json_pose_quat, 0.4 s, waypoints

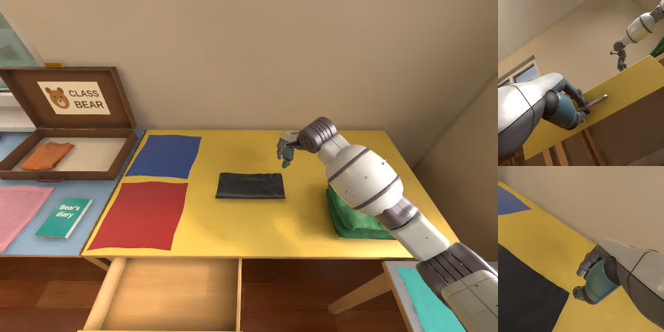R 784 -137 817, -1 10 -99, 99 14 0, 26, tips 21 34 154, 30 81 154, 6 82 155. L 204 251 667, 88 -6 -46, -46 2 -89, 0, tips 23 -55 151, 39 -64 153, 6 -58 151. Base. Head 0 48. Camera 204 2 1423, 67 0 -74, 0 -100 0
{"right": {"position": [0.784, -0.137, 0.817], "rotation": [0.036, -0.656, -0.753, -0.035], "gripper": 0.026, "thumb": [0.021, 0.034, 0.154], "index": [0.030, 0.081, 0.154], "middle": [0.006, 0.082, 0.155]}, "left": {"position": [0.204, 0.251, 0.667], "rotation": [0.351, -0.589, 0.620, -0.381], "gripper": 0.000, "thumb": [0.023, -0.055, 0.151], "index": [0.039, -0.064, 0.153], "middle": [0.006, -0.058, 0.151]}, "base": [0.000, 0.000, 0.000], "head": [0.001, 0.837]}

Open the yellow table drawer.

{"right": {"position": [0.783, -0.138, 0.817], "rotation": [0.036, -0.656, -0.753, -0.036], "gripper": 0.027, "index": [0.030, 0.082, 0.155]}, "left": {"position": [0.166, 0.248, 0.668], "rotation": [0.353, -0.584, 0.624, -0.380], "thumb": [0.027, -0.082, 0.139], "index": [0.028, -0.045, 0.145], "middle": [0.007, -0.055, 0.149]}, "head": [0.004, 0.837]}
